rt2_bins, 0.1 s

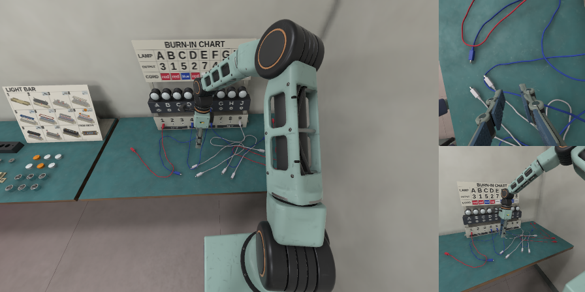R 529 196 113, -8 18 -98, 100 5 -7, 30. Camera -3 130 708, 64 -4 -77, -6 -100 0

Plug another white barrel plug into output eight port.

0 120 117 127 134 131 149 200
